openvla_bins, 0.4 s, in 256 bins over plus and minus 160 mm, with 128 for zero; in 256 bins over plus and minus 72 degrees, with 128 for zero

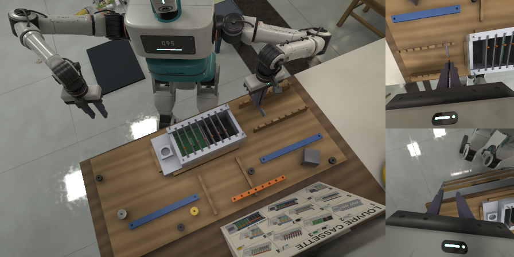R -375 -56 1013, 7 44 90, 100 -5 -5, 40. L 253 -104 990, 7 44 90, -92 38 -11, 4. Base. Camera 1006, -7 -44 -89

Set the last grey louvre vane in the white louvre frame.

128 128 128 128 128 128 79 56 165 132 128 128 128 1 128 128 128
